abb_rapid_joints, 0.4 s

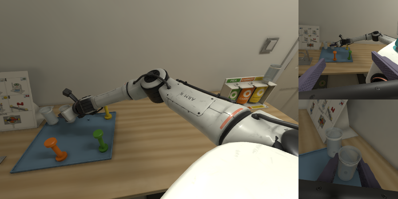R joints 87 14 -118 55 -142 16 75, 790 -65 934, 81 31 -50, 36 -93 0, 47. L joints 121 128 -36 130 -18 87 12, 149 273 1325, 68 -65 -34, -61 -76 25, 128. Torso joints 385. Base. Head -43 36. Camera 134 -60 1369, 59 -55 -59, -68 -73 0
T_ROB_R: MoveAbsJ [87.3,14.4,-117.9,55.2,-142.1,15.9,74.7], vmax, fine, tool0;
T_ROB_R: g_MoveTo 47.2;
T_ROB_L: MoveAbsJ [120.9,127.8,-35.7,129.8,-18.1,86.8,11.9], vmax, fine, tool0;
T_ROB_L: g_MoveTo 128.0;
Set_torso [384.5];
Set_base [0.0,0.0,0.0];
Set_head [-43.1,35.9];

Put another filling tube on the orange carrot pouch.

T_ROB_R: MoveAbsJ [90.1,15.4,-118.6,58.1,-139.2,17.3,73.4], vmax, fine, tool0;
T_ROB_R: g_MoveTo 43.6;
